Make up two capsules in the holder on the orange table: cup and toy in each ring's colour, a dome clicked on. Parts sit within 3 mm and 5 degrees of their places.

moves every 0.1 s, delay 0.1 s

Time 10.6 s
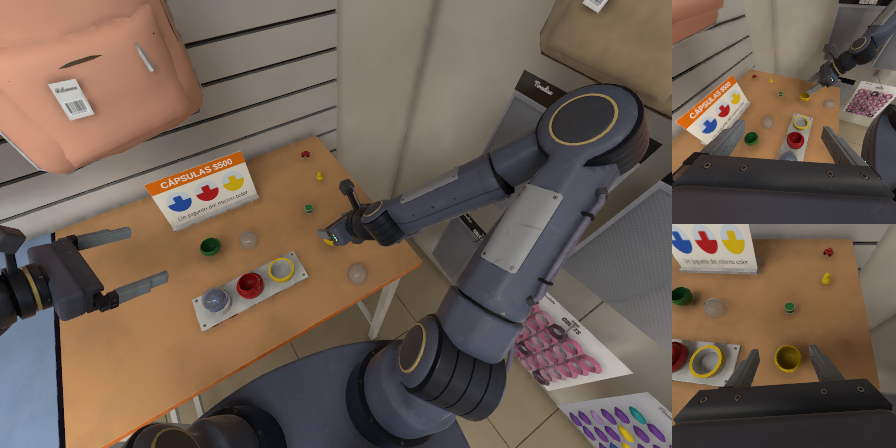C554 R496657362457574551576500565071e574556323 L419610314556550566574506433110e420532223

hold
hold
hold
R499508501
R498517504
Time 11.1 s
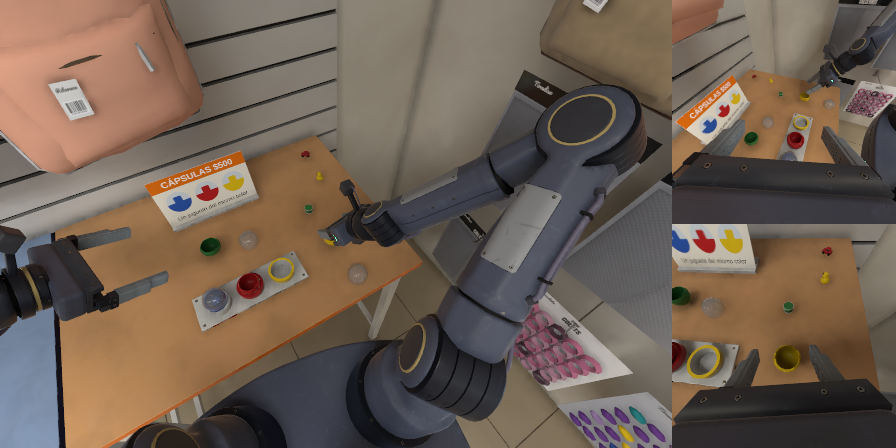C554 R496658362457574551576500565071e574557323 L419610314556550566574506433110e420532223

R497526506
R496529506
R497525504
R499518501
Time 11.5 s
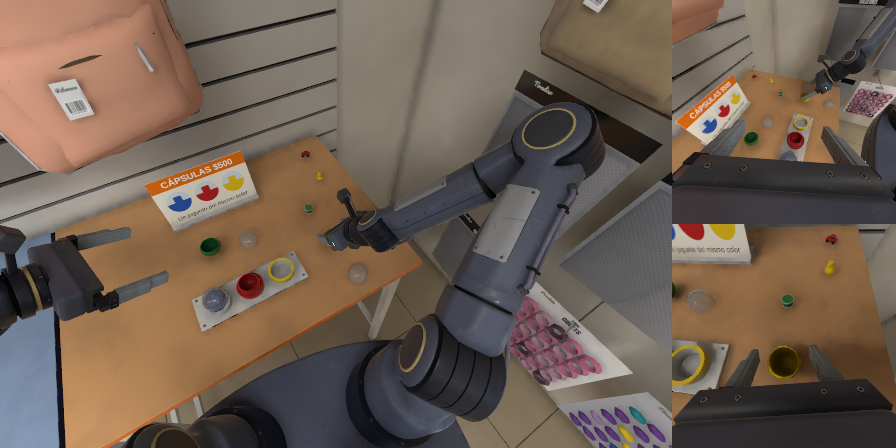C554 R495669365457574551576500565071e575568332 L419610314556550566574506433110e420532222

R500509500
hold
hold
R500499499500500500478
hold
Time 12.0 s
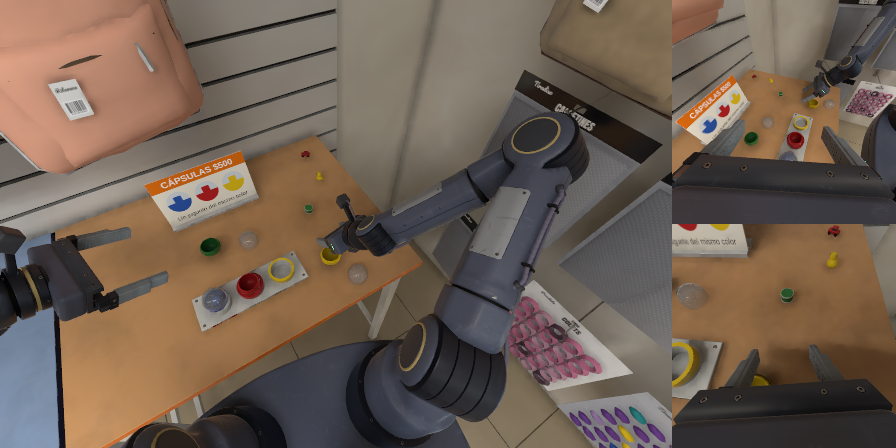C554 R495672365457574551576499565071e576574336 L419610313556550566574507433110e420532222

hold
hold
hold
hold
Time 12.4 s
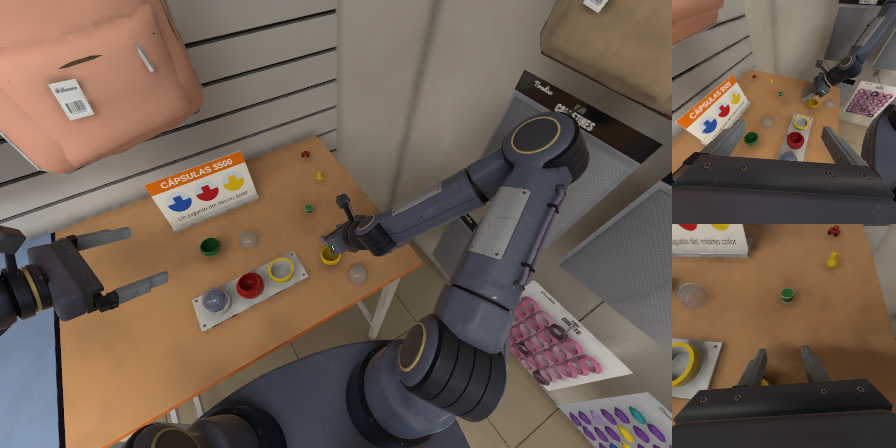C554 R495672365457574551576500565049e576574336 L419610314556550566574506433110e420532223

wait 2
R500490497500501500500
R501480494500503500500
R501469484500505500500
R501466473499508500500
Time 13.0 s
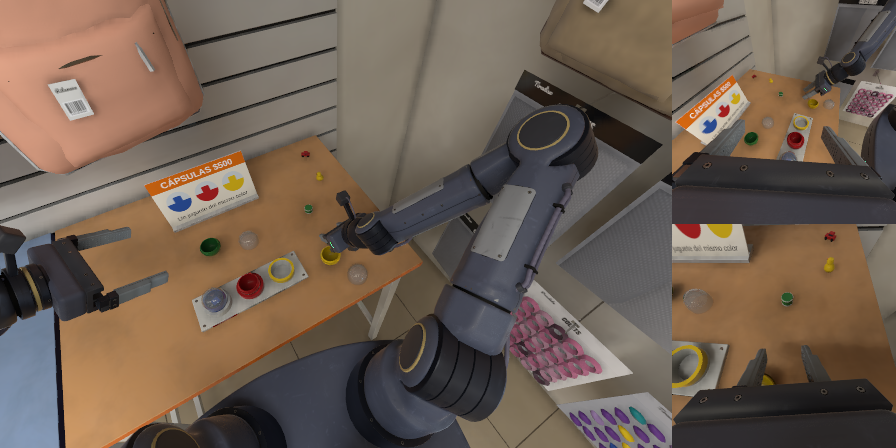C554 R495667364458574552578500563049e575570334 L419610314556550566574506433110e420532222

R501470464499509500500
R501481463499509499522
R501494472499507499500
R501502484500504500500
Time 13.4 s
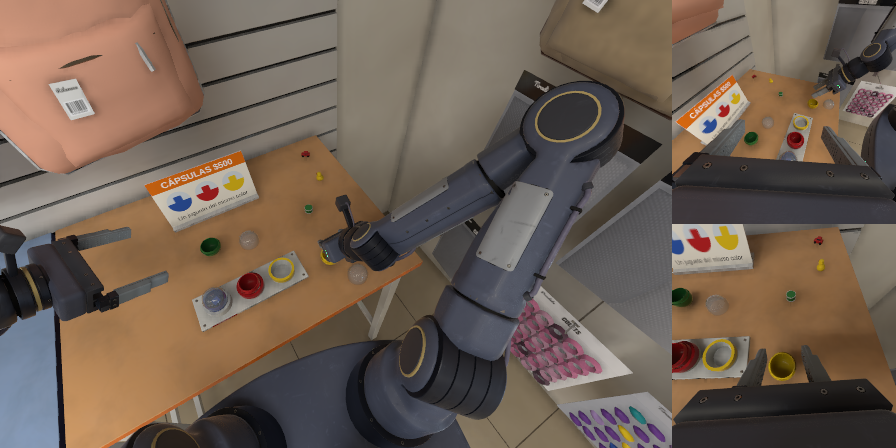C554 R495657350465575556585500553052e571557326 L419610314556550566574506433110e420532223

R501505493500502500500
hold
hold
R500499499
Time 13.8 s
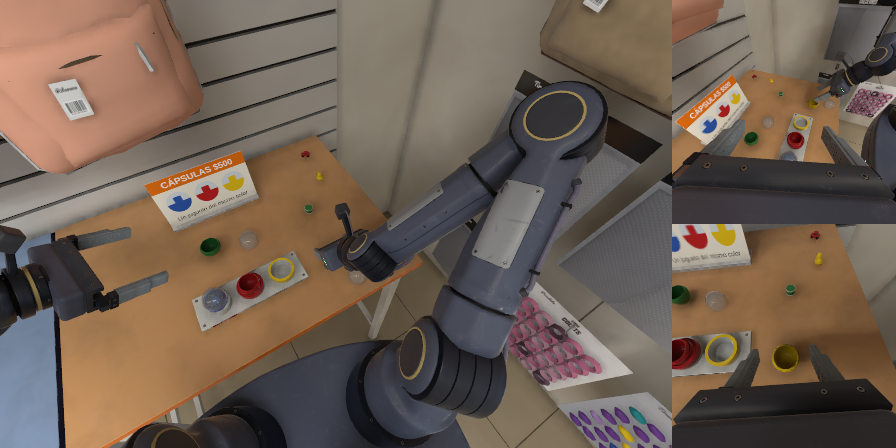C554 R495658348467576557586500550071e568559329 L419610314556550566574507433110e420532223

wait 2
R499508501
R498517503
R497526505
R497528506
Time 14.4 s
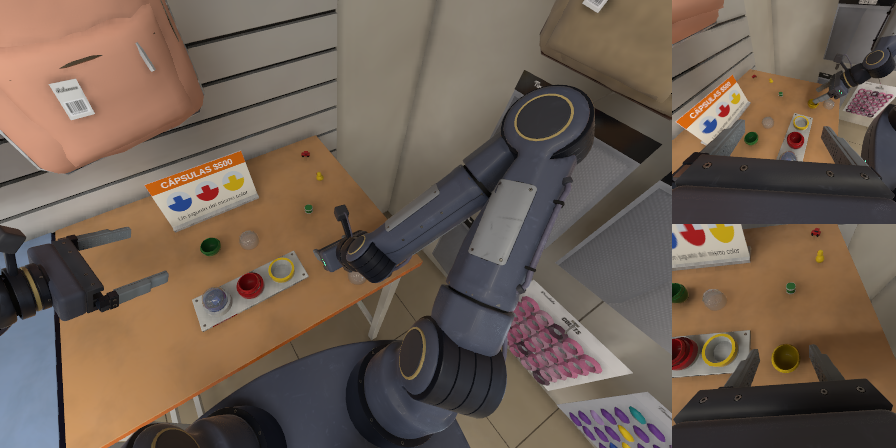C554 R495662349467576557586500550071e568563333 L419610314556550566574507433110e420532223

R498524504
R499518501
R500509500
hold
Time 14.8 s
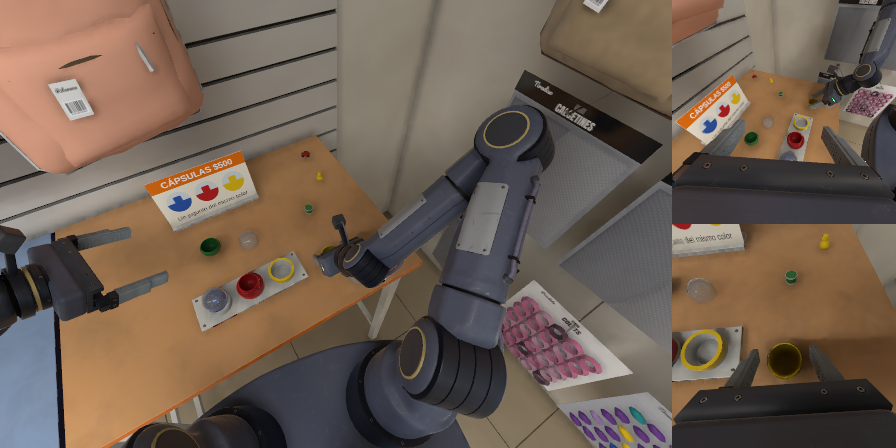C554 R494672350467576557586500550071e567576341 L419610314556550566574507433110e420532222

hold
R500500499500500500478
hold
hold
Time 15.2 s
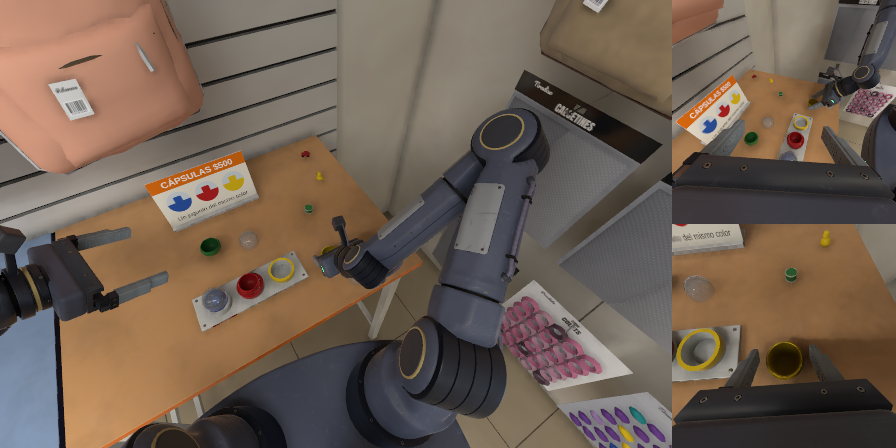C554 R494672351467575557586500550071e566577342 L419610314556550566574507433110e420532223

hold
hold
hold
hold
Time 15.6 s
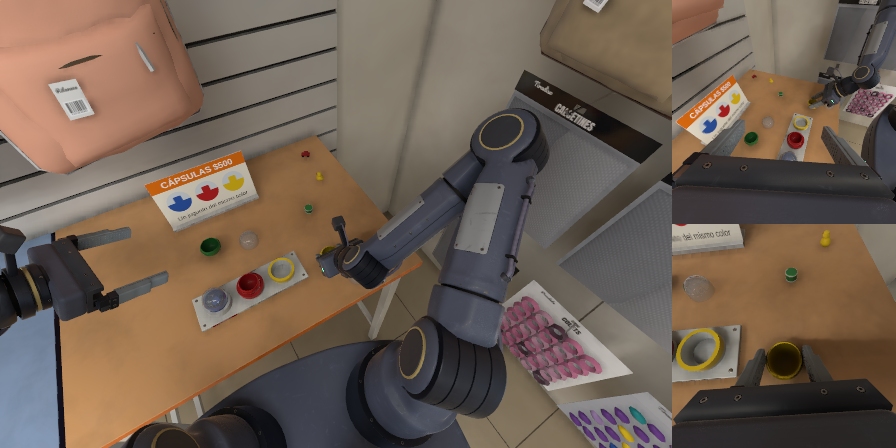C554 R494673351467576557586500550052e566577342 L419610314556550566574506433110e420532223

hold
R499488498500499500500
R496475497500496500500
R484464494500492500500
R471461490500489500500
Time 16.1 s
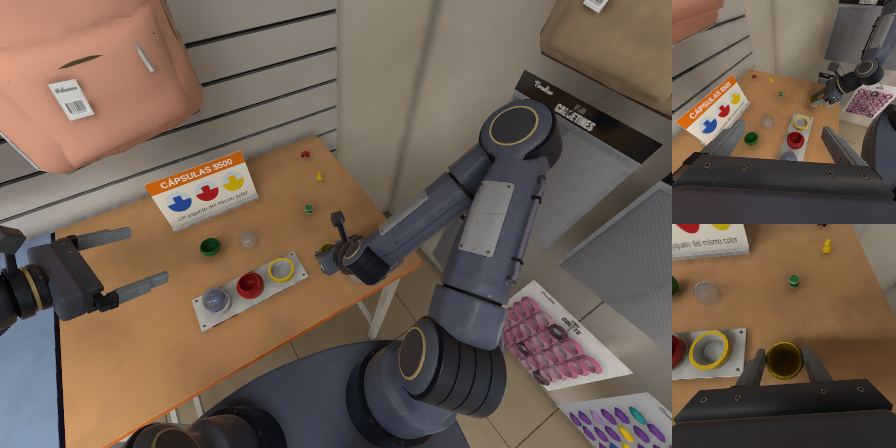C554 R492666350465576555585500553052e567571339 L419610314556550566574506433110e420532222

R456472485500486500500
R449489482500486500500
R447503481500486501500
R452509483500487501500
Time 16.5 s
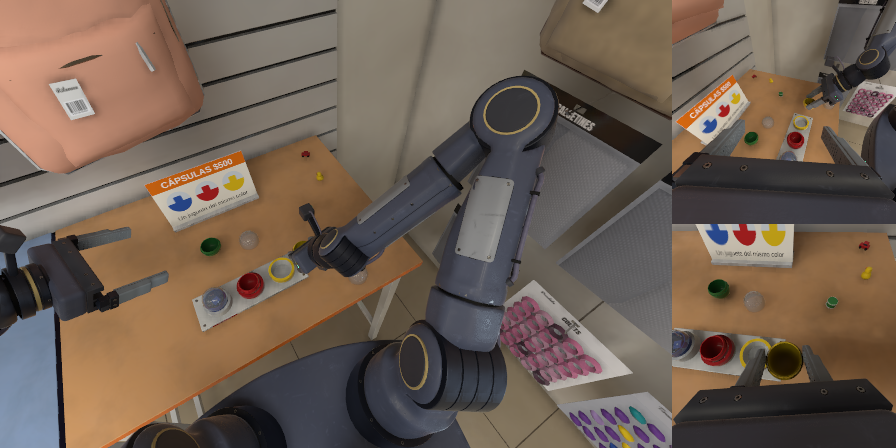C554 R477657345457576549575500566052e557560335 L419610314556550566574507433110e420532223

R466512487500490500500
R480511492500494500500
R493507496
hold
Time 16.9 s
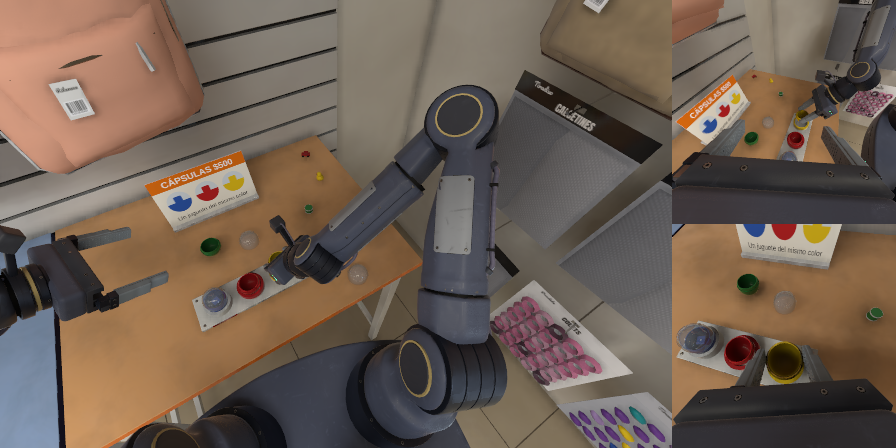C554 R461662339450576542564500577052e545567342 L419610314556550566574506433110e420532223

R501500499
hold
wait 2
R501505500
R501510500
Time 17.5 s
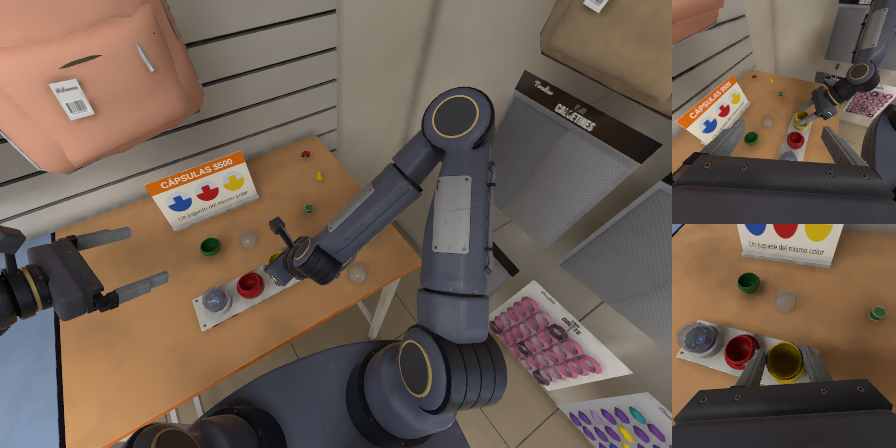C554 R461663339450576542564500577052e544569343 L419610314556550566574506433110e420532223

R501515500
R501515499
R501513499
R501509499500500500510
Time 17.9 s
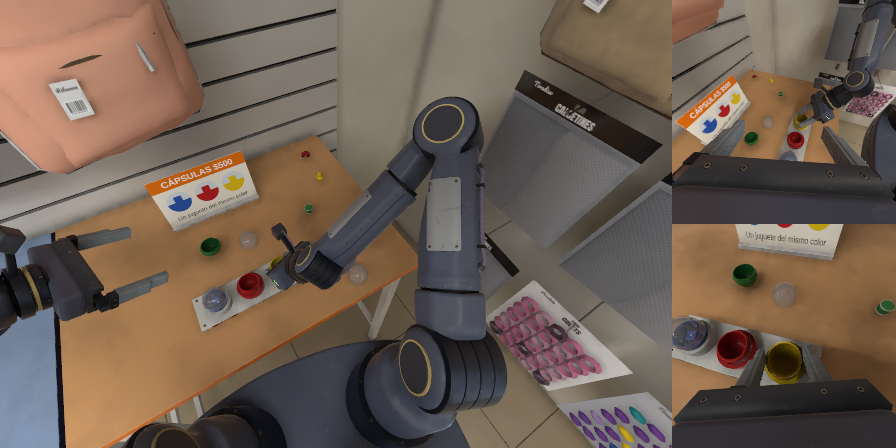C554 R461669339450576542564500577052e543574346 L419610314556550566574506433110e420532222

hold
hold
R500500500
hold
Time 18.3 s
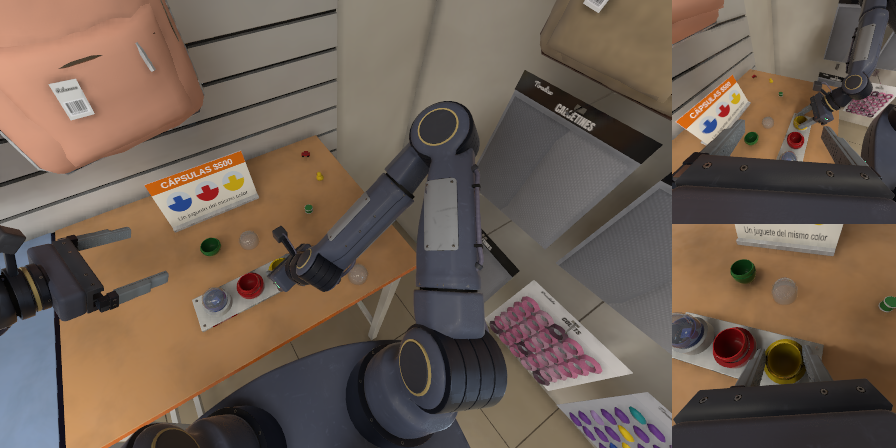C554 R462671339450576542564500577052e542577347 L419610313556550566574506433110e420532222

hold
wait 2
R501490501500499499500
R502479504499498497500
R505469514497496494500
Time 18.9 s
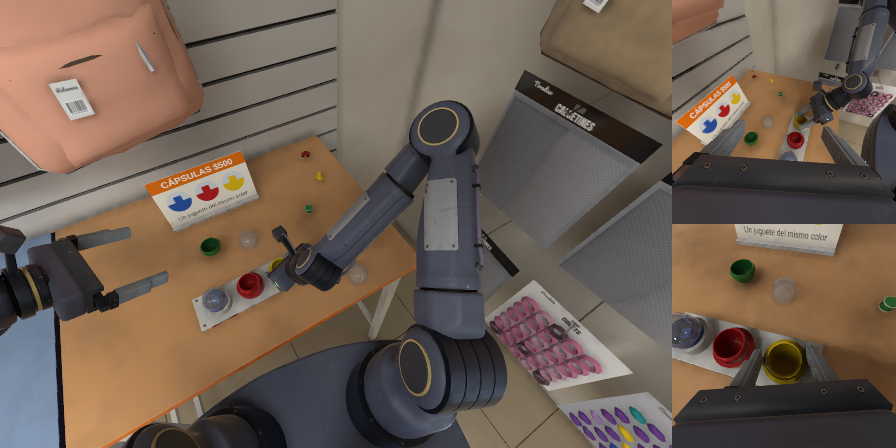C554 R462669340450576542564500577062e543575346 L419610314556550566574506433110e420532222

R509465525496495492469e515445459
R510469534496495491500e512454462
R510479538496496491500e507474475
R511489543496496491500e508494493
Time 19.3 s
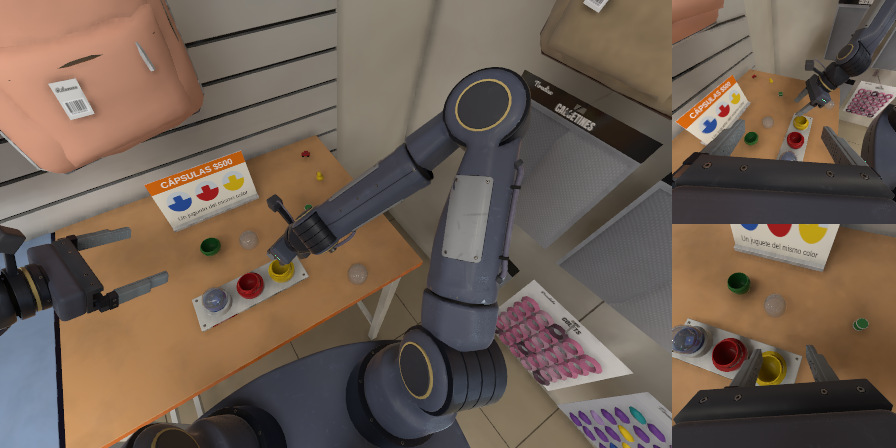C554 R464657349457583535559497581062e548555333 L419610314556550566574506433110e420532223

R514494549495495491500e513512509
R516500550495494490500e515524519
R516503551495494490500
R515506551495494490500
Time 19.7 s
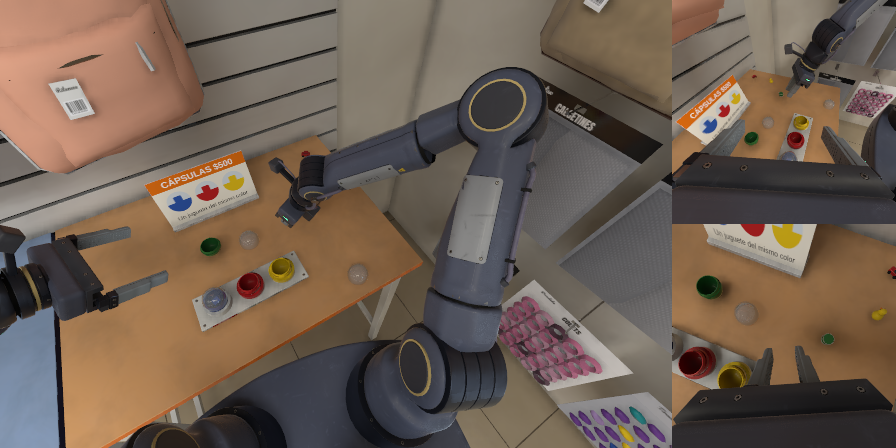C554 R469654368466590527553495584031e552558334 L419610314556550566574507433110e420532222

R515506552496494490500
R515508553496495490500
R515508552496495490500
R515509552496495490500
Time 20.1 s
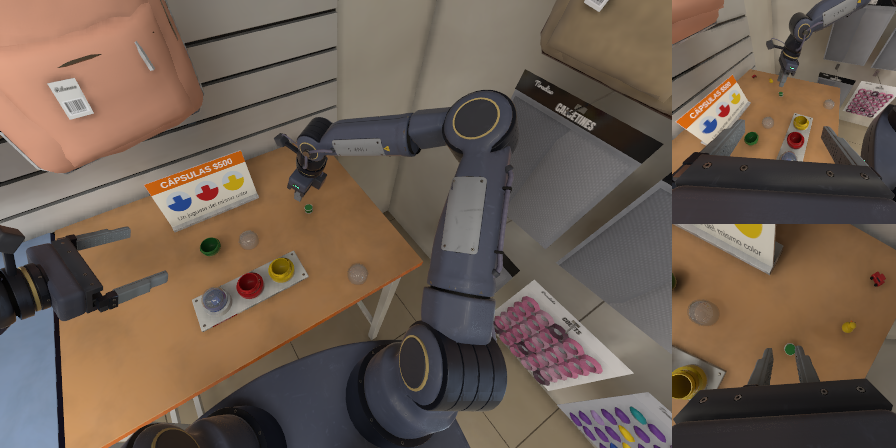C554 R475657390477596518546494589031e552571343 L419609313556550566574507433110e420532222

R515509552497495491500
R515510551497495491500
R513510544497496491500
R511510537498497492500
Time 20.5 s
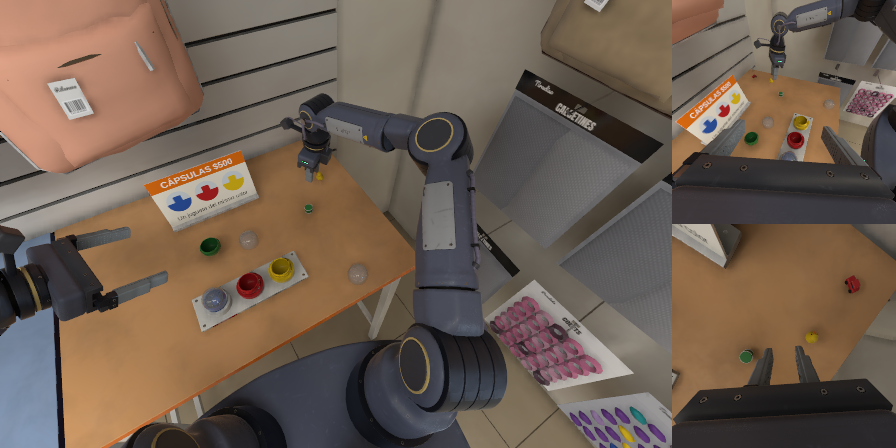C554 R481661411489599510538495592031e541586350 L419609313556550566574507433110e420532222

R508509526499497494500
R506507517500498496500
R503503508
hold
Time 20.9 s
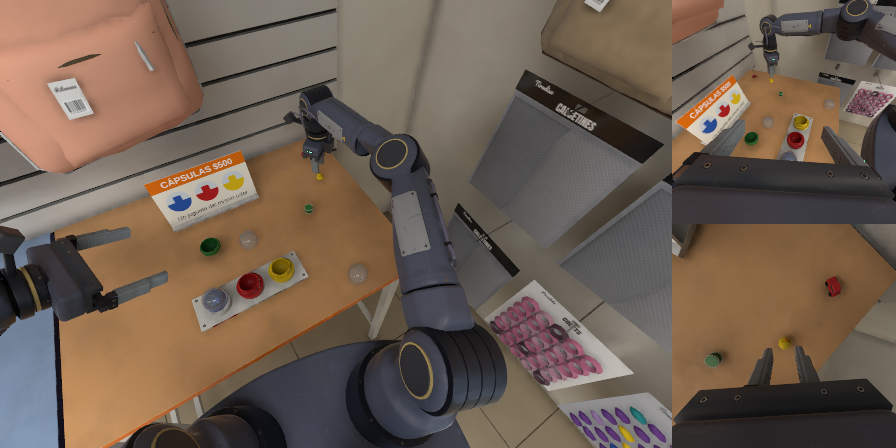C554 R485665423497600506534495594031e528598353 L419609313556550566574506433110e420532222

hold
hold
R501499499500500500500
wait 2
R500509498
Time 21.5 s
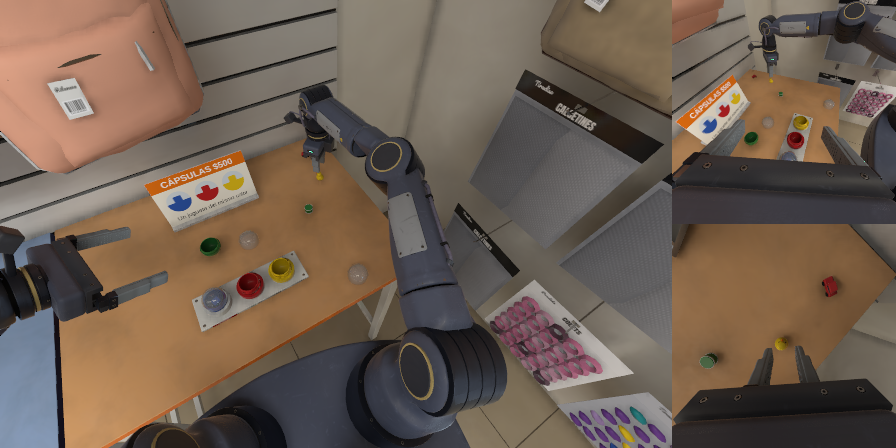C554 R485665424498600507534494594031e527599353 L419609313556550566574506433110e420532222

R501518497
R502521498
R502516499
R501510498
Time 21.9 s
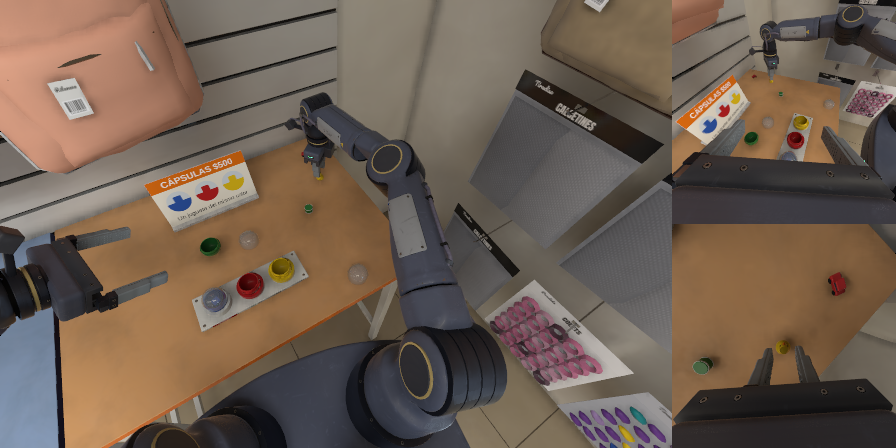C554 R485670423498600507534494594031e528601353 L419609313556550566574506433110e420532222

hold
R501499499
R500498500500500500481
R500499499
